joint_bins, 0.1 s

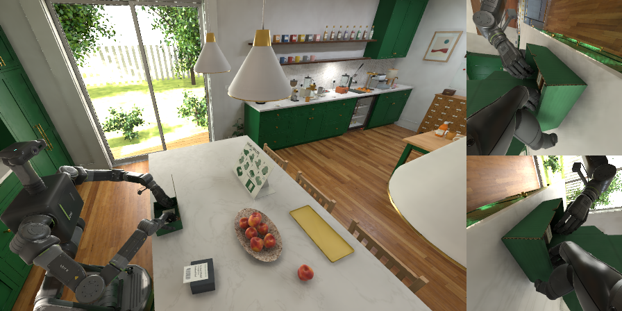R joints 46 40 -53 99 63 -47 -60, 542 -117 51, 64 0 -77, 0 100 0, 28, tips 15 25 124, 21 68 125, 4 68 126, -12 68 121, -28 71 109. L joints 45 38 -52 100 60 -49 -58, 539 98 51, 64 0 -77, 0 100 0, 63, tips 15 -8 124, 21 -86 125, 4 -85 126, -12 -86 122, -27 -89 109. Torso joints 380. Base. Camera 613 -997 1042, 30 80 -53, 93 -36 -1

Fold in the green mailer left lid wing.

130 127 131 134 122 122 145 73 128 128 128 128 128 128 128 128 128 128 128 128 128 128 128 132 129 131 134 130 118 141 168 128 128 128 128 128 128 128 128 128 128 128 128 128 128 128 128 128 128 128
